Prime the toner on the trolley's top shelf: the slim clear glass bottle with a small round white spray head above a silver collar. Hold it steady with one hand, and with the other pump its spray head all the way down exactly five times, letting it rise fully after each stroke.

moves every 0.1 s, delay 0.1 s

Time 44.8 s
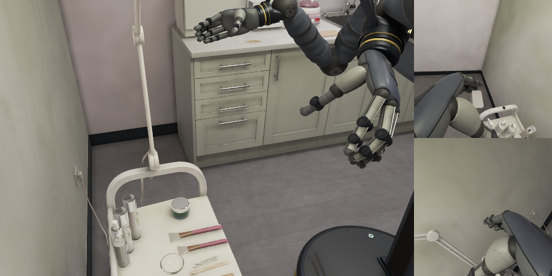C532 R503564485446520418418511557096t515488623i521606624m504606625r487607622l472604602e604606538 L543565360429567478469498595096t515512623i521394624m504394625r487393622l472396602e586501328

hold
R500501500 L500501500
R500504500e500505500 L500504500e500505500
R500509500e499510500 L500509500e500510500
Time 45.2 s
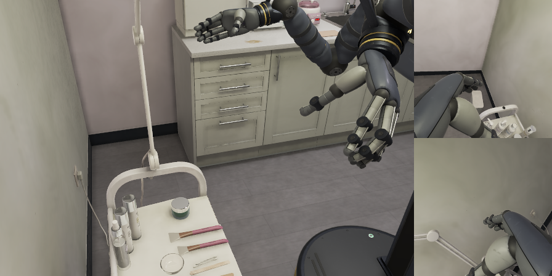C532 R503564485446520418418511557096t515488623i521606624m504606625r487607622l472604602e604606538 L543565360429567478469498595096t515512623i521394624m504394625r487393622l472396602e586501328

R500513500e499514500 L500514500e501514500
R500517500e499518500 L500517500e501517500
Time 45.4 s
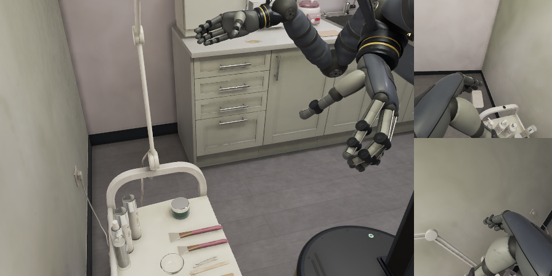C532 R503567485446520418418511557096t515488623i521606624m504606625r487607622l472604602e604608538 L543567360429567478469498595096t515512623i521394624m504394625r487393622l472396602e586503328

R500521500e501521500 L500521500e500521500
R500525500e503522499 L500524500e498523500
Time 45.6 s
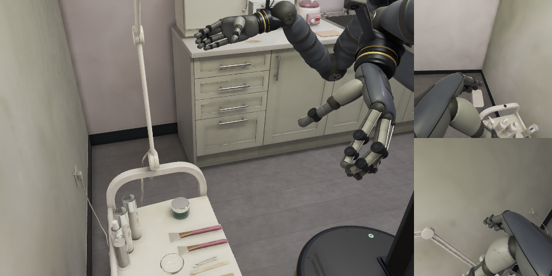C532 R503570485446520418418511557096t515488623i521606624m504606625r487607622l472604602e604612538 L543571360429567478469498595096t515512623i521394624m504394625r487393622l472396602e586507328

R500525500e504522499 L500525500e498523501
R500523500e502521500 L500524500e499522500
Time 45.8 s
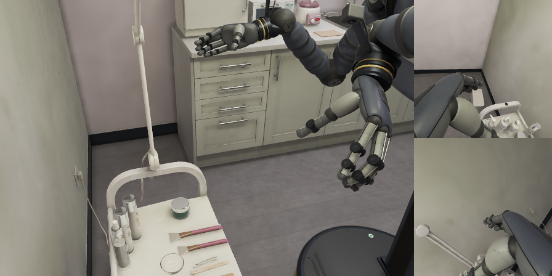C532 R503576485446520418418511557096t515488623i521606624m504606625r487607622l472604602e604617538 L543576360429567478469498595096t515512623i521394624m504394625r487393622l472396602e585512328

R500521500e501520500 L500521500e500521500
R500519500e500519500 L501518500e501519500
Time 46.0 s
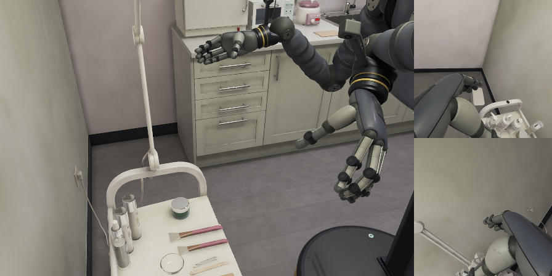C532 R503581485446520418418511557096t515488623i521606624m504606625r487607622l472604602e605622538 L543582360429567478469498595096t515512623i521394624m504394625r487393622l472396602e585517328

R500519500e500519500 L501519500e500519500
R500519500e500519500 L500519500e500519500
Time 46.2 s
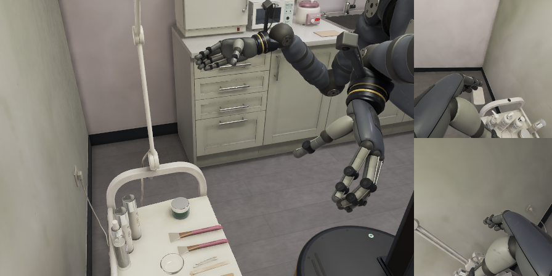C532 R503586485446520418418511557096t515488623i521606624m504606625r487607622l472604602e605626538 L543586360429567478469498595096t515512623i521394624m504394625r487393622l472396602e585522328

R500519500e500519500 L500518500e501519500
R500520500e500520500 L500519500e500519500
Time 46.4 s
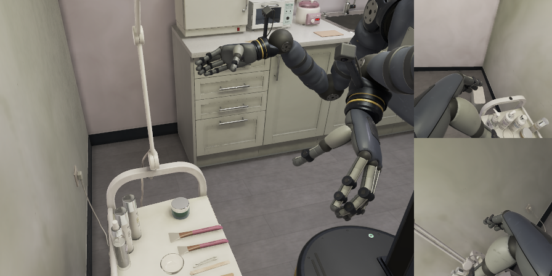C532 R503590485446520418418511557096t515488623i521606624m504606625r487607622l472604602e605630538 L543591360429567478469499595096t515512623i521394624m504394625r487393622l472396602e585526328

R501519500e500520500 L500520500e500520500
R501518500e499520500 L500519500e501519500
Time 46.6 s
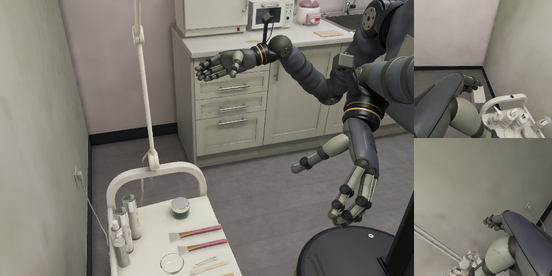C532 R503594485446520418418511557096t515488623i521606624m504606625r487607622l472604602e605635538 L543595360429567478469498595096t515512623i521394624m504394625r487393622l472396602e585530328

R500519500e499520500 L500519500e500520500
R500519500e499520501 L500519500e500520500
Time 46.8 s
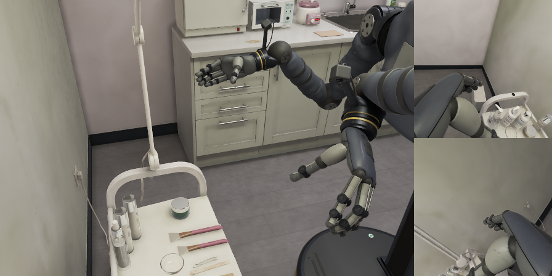C532 R503599485446520418418511557096t515488623i521606624m504606625r487607622l472604602e605639538 L543599360429567478469498595096t515512623i521394624m504394625r487393622l472396602e585535328

R500520500e500520501 L500520500e500520500
R500521500e500520500 L500521500e500520500
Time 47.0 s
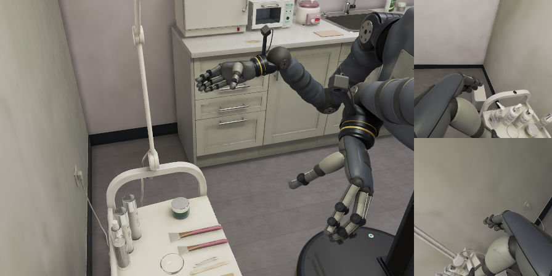C532 R503603485446520418418511557096t515488623i521606624m504606625r487607622l472604602e605644538 L543604360429567478469499595096t515512623i521394624m504394625r487393622l472396602e585539328

R500521500e500521500 L500521500e500521500
R500521500e501521500 L500521500e500521500
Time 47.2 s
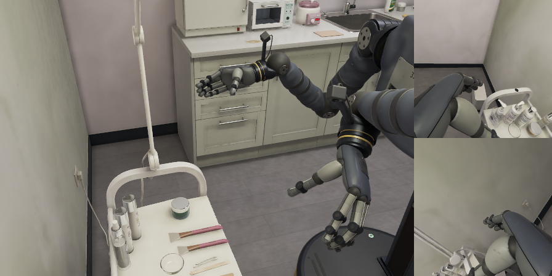C532 R503608485446520418418511557096t515488623i521606624m504606625r487607622l472604602e605648538 L543608360429567478469498595096t515512623i521394624m504394625r487393622l472396602e585544328

R500520500e500520500 L501520500e500520500
R500519500e499520500 L501519500e501519500
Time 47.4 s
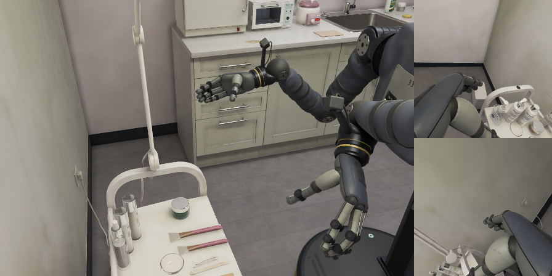C532 R503612485446520418418511557096t515488623i521606624m504606625r487607622l472604602e605653538 L543613360429567478469498595096t515512623i521394624m504394625r487393622l472396602e585548328

R500520500e499520500 L500519500e500520500
R500520500e500520500 L500520500e500521500
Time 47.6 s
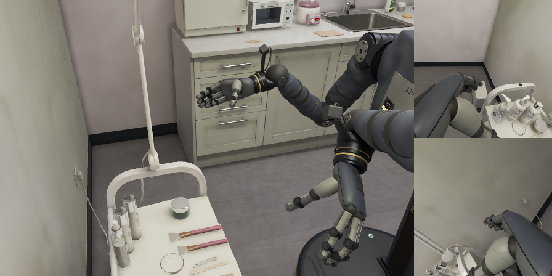C532 R503617485446520418418511557096t515488623i521606624m504606625r487607622l472604602e605657538 L543617360429567478469498595096t515512623i521394624m504394625r487393622l472396602e585553328

R500520500e500520500 L500520500e500520500
R500519500e499520500 L500519500e501520500
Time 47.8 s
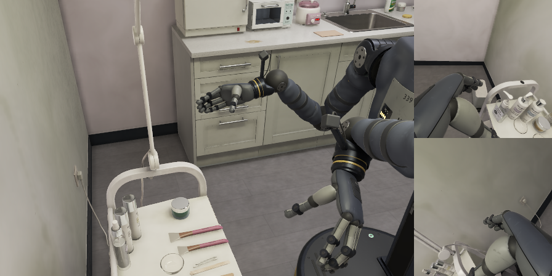C532 R503621485446520418418511557096t515488623i521606624m504606625r487607622l472604602e605662538 L543622360429567478469498595096t515512623i521394624m504394625r487393622l472396602e585557328

R500516500e497519501 L500516500e502518499
R500511500e495516501 L500512500e503515499
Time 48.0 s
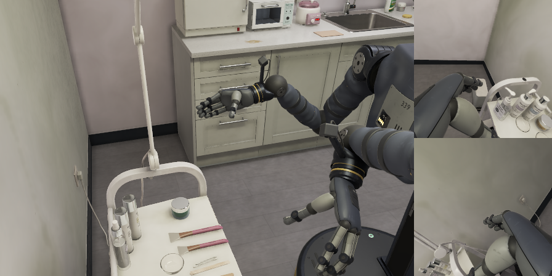C532 R503626485446520418418511557096t515488623i521606624m504606625r487607622l472604602e605666538 L543626360429567478469498595096t515512623i521394624m504394625r487393622l472396602e585562328

R501507500e497510501 L500507500e502509500
hold
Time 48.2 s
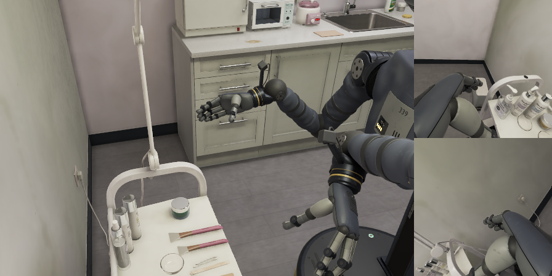C532 R503629485446520418418511557096t515488623i521606624m504606625r487607622l472604602e604670538 L543629360429567478469498595096t515512623i521394624m504394625r487393622l472396602e586565328

hold
hold
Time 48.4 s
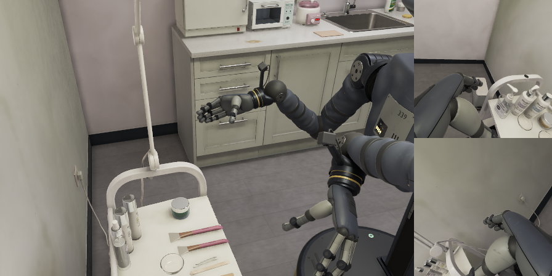C532 R503629485446520418418511557096t515488623i521606624m504606625r487607622l472604602e603671538 L543629360429567478469498595096t515512623i521394624m504394625r487393622l472396602e586566328

hold
hold
hold
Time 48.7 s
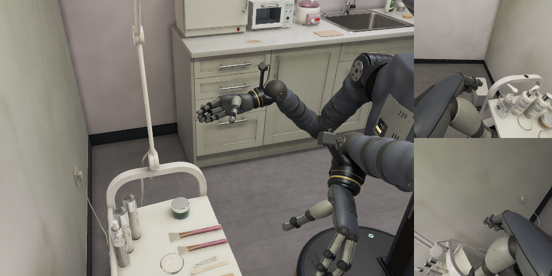C532 R503629485446520418418511557096t515488623i521606624m504606625r487607622l472604602e603671538 L543630360429567478469498595096t515512623i521394624m504394625r487393622l472396602e586566328

Rt518509502i501507497m500503500r500501500
Rt548539497i502520490m500516497r499508497l499502499
Rt559569479i504529482m500529491r498521491l496506496
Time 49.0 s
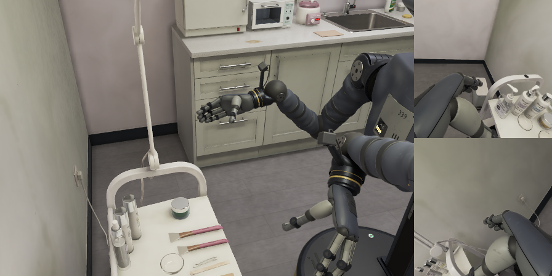C532 R503629485446520418418511557096t519489624i521607624m504607625r487607622l472604602e603671538 L543630360429567478469498595096t515512623i521394624m504394625r487393622l472396602e586566328

Rt537588459i505531476m500537482r497526486l492512490
Rt499579455m501530481r496526482l491514487
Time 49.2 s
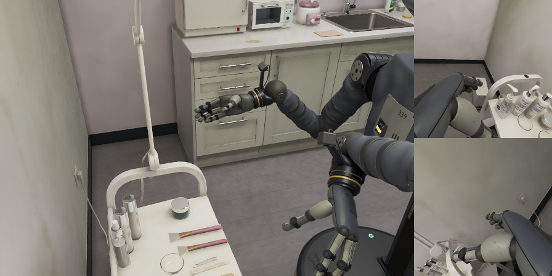C532 R503629485446520418418511557086t562522620i523623616m504623622r487616619l471606601e603671538 L543630360429567478469498595096t515512623i521394624m504394625r487393622l472396602e586566328

Rt482550470m501515488r497516486l492513486
Rt484522486i500503496m500505494r498506495l496507493
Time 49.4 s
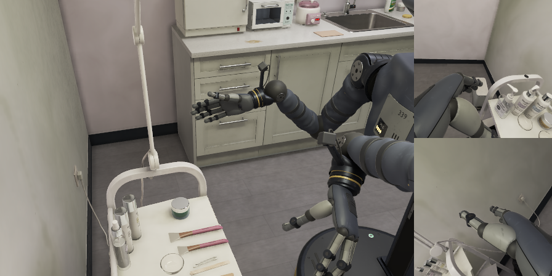C532 R503629485446520418418511557049t577579589i526639602m504647609r484634608l465614596e603671538 L543630360429567478469498595096t515512623i521394624m504394625r487393622l472396602e586566328

Rt491504499i497491508m500495504r500499501l498503496
Rt495489508i491462525m499459520r501477515l499495504
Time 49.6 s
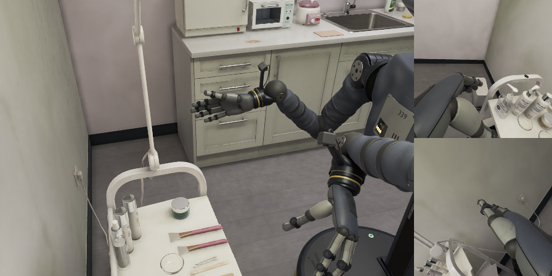C532 R503629485446520418418511557031t563600576i526641600m505651605r483641601l462619590e603671538 L543630360429567478469498595096t515512623i521394624m504394625r487393622l472396602e586566328

Rt489474513i492430525m500411507r504427513l505460516
Rt478461509i495424512m502405470r507406478l513428497
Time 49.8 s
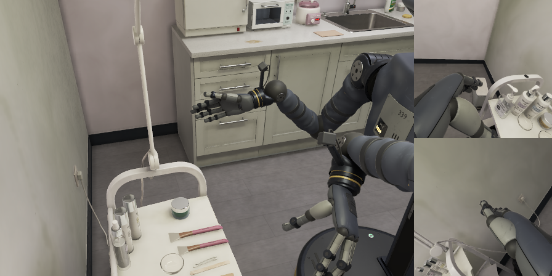C532 R503629485446520418418511557020t558598579i522627613m504640613r483635607l461618592e604671538 L543630360429567478469498595096t515512623i521394624m504394625r487393622l472396602e586566328

Rt467455496i498450501m502438450r506428451l515430465
Ri500477497r504471453l504461456
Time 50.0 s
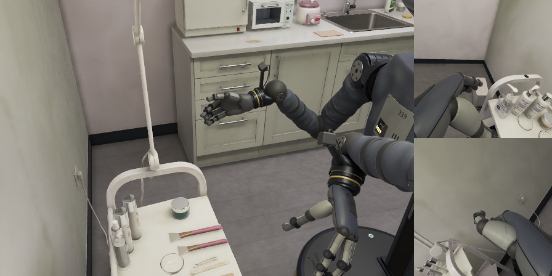C532 R503629485446520418418511557000t547577588i517575629m504564612r486568614l473578605e604671538 L543630360429567478469498595096t515512623i521394624m504394625r487393622l472396602e586566328

Rt485482494i500493499r501496478l504491473
Rt496495498r500500493l504500493
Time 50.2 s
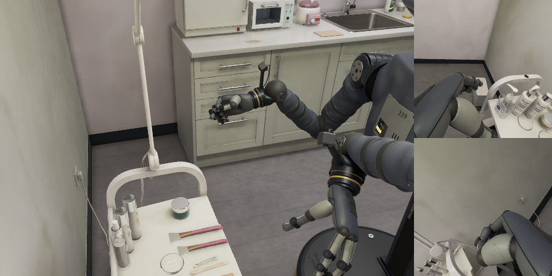C532 R503629485446520418418511557000t527551583i516554626m506544578r490540573l474538570e604671538 L543630360429567478469498595096t515512623i521394624m504394625r487393622l472396602e586566328

R500500498t498497499i501495499l502500496 L499501501t500496501i500504501m500504500r500504500l500503502
R500498490503499501500 L490502504500503503500t500489501i500512501m500512500r500512500l500509505e496495506
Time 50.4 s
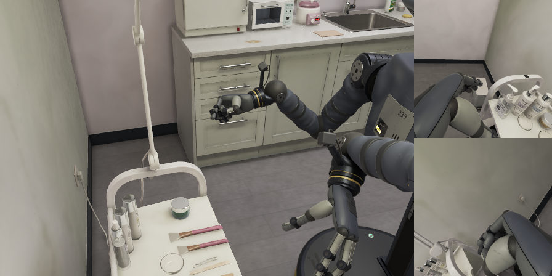C532 R503629485446520418418511557000t523546581i517552626m506543575r490540567l476538563e604671538 L543630360429567478469498595096t515512623i521394624m504394625r487393622l472396602e586566328

R501496480506497502500i500497499 L479502508500506506500i500513501m500512500r500512500e493490512
R501495469509496502500 L469502513500509508500t500487500i500511500m500512500r500512500l501509504e489494513
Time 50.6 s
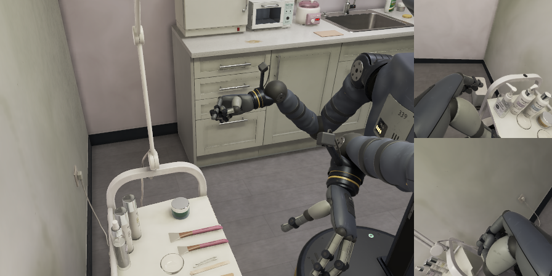C532 R503629483446521418418510556000t522545580i518548625m506543575r490540566l478538560e602671537 L541630361427566479471498596093t515507624i521400626m504399625r487398622l472399604e585565329

R500493461511495503500 L461503516500512510500t500495501i500501500m500501500r500506500e487501510
R498492458512494504500 L457502515501514510500t500484501i500507501m500504500r500505500l500505502e490506505
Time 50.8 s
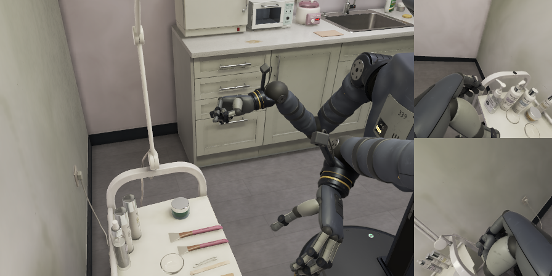C532 R504628476448526418416505554000t522544580i517547624m506543575r490540566l478538559e598671535 L534630364422561484478496597077t515500624i521408626m504407625r488406622l472405607e582564332

R497492458513494504500 L457500514501515510500t500497500i500501500m500501500e494510499
R496491459513494503500 L457498513501516510500t500487499i500507500m500505500
